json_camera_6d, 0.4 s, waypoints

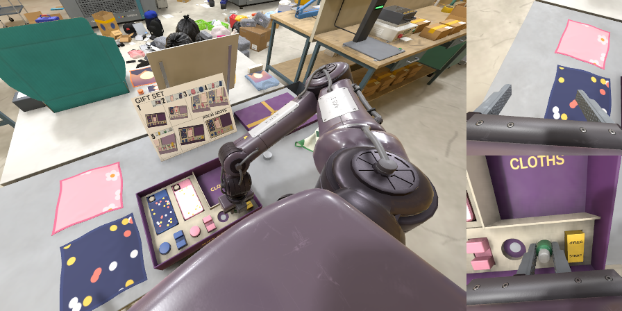R 9 198 657, 0 60 80, 87 -39 29, 25. L -539 332 328, -42 7 90, 75 -53 40, 110. Base. Head -41 53. Camera 700, 0 -60 -80
{"right": {"position": [0.009, 0.198, 0.657], "rotation": [-0.487, -0.702, 0.519, 0.873, -0.389, 0.293], "gripper": 0.025}, "left": {"position": [-0.539, 0.332, 0.328], "rotation": [-0.504, -0.847, -0.170, 0.752, -0.527, 0.396], "gripper": 0.110}, "base": [0.000, 0.000, 0.000], "head": [-0.718, 0.927]}

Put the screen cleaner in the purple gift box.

{"right": {"position": [0.010, 0.198, 0.657], "rotation": [-0.488, -0.697, 0.525, 0.873, -0.387, 0.297], "gripper": 0.040}, "left": {"position": [-0.538, 0.332, 0.328], "rotation": [-0.504, -0.847, -0.170, 0.752, -0.526, 0.397], "gripper": 0.110}, "base": [0.000, 0.000, 0.000], "head": [-0.718, 0.927]}
